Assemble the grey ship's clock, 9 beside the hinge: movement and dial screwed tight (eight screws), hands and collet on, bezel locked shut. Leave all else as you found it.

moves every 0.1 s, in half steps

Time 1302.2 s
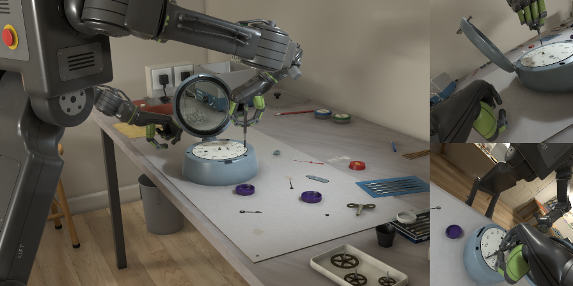C519 R515611583488599502404489473000t517535607i519552608m507545563r490543556l478541551e524549524 L463636621537593492413532463003t517466607i518440607m506457574r490460566l479461559e357566633

hold
hold
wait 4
R500498500500502500500
R500500500500510500500
R498500499500522500500
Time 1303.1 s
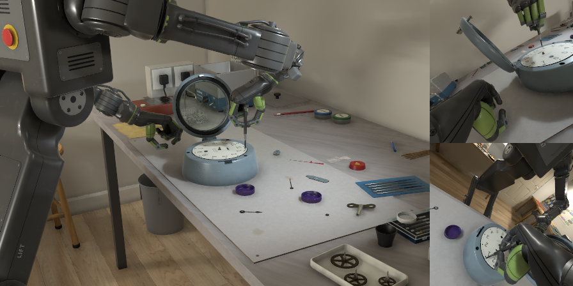C519 R515611584488599503403489478000t517535607i519553608m507545563r490543556l478541551e524550523 L463636621537593492413532463003t517466607i518440607m506457574r490460566l479461559e357566633

R498500499501546498500
R498500499501572498500e518502423
R499500497500590500500
R499500497500600500500
R501500498501606498500e507486392
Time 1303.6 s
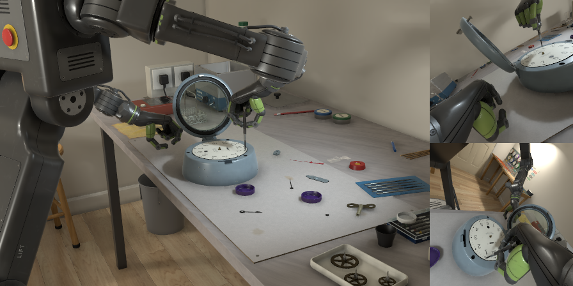C519 R516611584494599509414490551000t517535607i519553608m507545563r490543556l478541551e527550502 L463636621537593492413532463003t517466607i518440607m506457574r490460566l479461559e357566633

R501500498501602498500
R498500499502584501500
R497500501503566499500
R497500501503558499500
R496500499502556501500
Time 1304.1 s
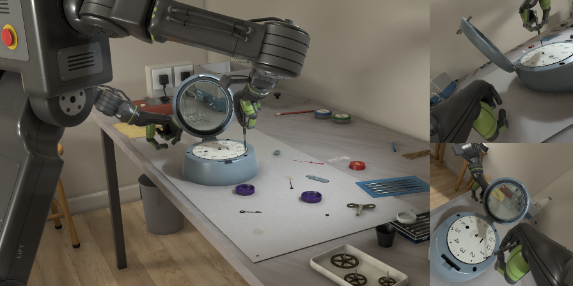C519 R516611584502599512467489594000t517535607i519553608m507545563r490543556l478541551e528545485 L463636621537593492413532463003t517466607i518440607m506457574r490460566l479461559e357566633

R496500499500554500500e492516480
R496500499500554500500e482544483
R498502499500558500500e476558486
R498502499498568499500e471572497
R498504499498588499500
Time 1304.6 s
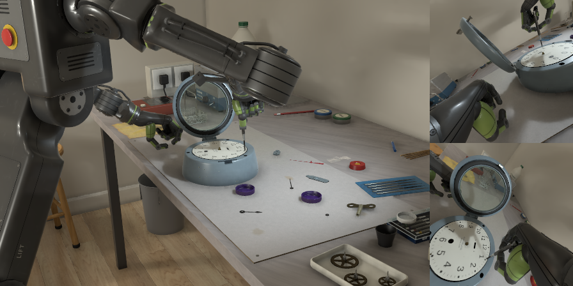C519 R516611584508599509523490597000t517535607i519553608m507545563r490543556l478541551e523555481 L463636621537593492413532463003t517466607i518440607m506457574r490460566l479461559e357566633

R500502500499602497500
R503502499499608497500
R500504500499608497500
R498504499498606499500
R497504498498584499500
